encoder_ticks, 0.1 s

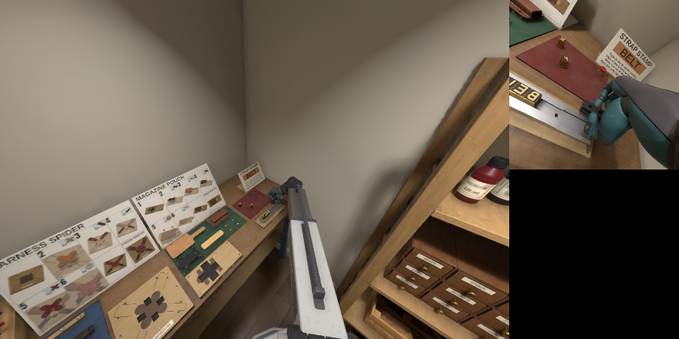R joints 25 83 190 32 -61 -61, 748 -216 845, 0 0 -100, 90 44 0, 0, tips 17 34 105, 19 60 104, 7 32 71, -8 28 66, -17 31 57. Torso joints 630. Base. Camera 38 143 1628, 79 -25 -56, -30 -95 0
2328,2989,190,2412,1354,1355,0,17,34,105,19,60,104,7,32,71,-8,28,66,-17,31,57,630,0,0,2048

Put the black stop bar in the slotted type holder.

2364,2987,194,2435,1304,1277,0,18,42,99,20,52,100,7,33,70,-8,28,63,-16,31,56,630,0,0,2048
